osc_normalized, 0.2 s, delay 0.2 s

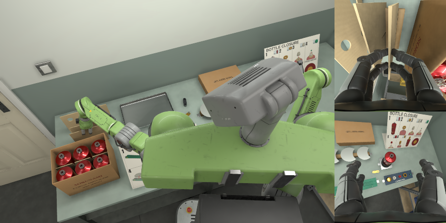R 554 -374 428, 64 -14 -75, 13 -95 29, 126, tips 18 -74 147, 18 74 147, -18 74 147, -18 -74 147. L 406 731 186, 2 32 -95, -93 -35 -14, 0, tips 18 7 146, 18 -7 146, -18 -9 146, -18 6 146. Base. Camera -240 165 1297, 57 8 -82, 5 -100 -6

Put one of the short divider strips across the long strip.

[0.000, 0.000, 0.000, 0.000, 0.000, 0.000, -1.00, 0.000, 0.000, 0.000, 0.000, 0.000, 0.000, 0.000, 0.000, 0.000, 0.000, 0.000, 0.000, -0.005, 0.002, 0.312, 0.000, 0.000, 0.000, 1.00, 0.000, 0.000, 0.000, 0.000, 0.000, 0.000, 0.000, 0.000, 0.000, 0.000, 0.000, 0.000, 0.000, 0.000, 0.000]
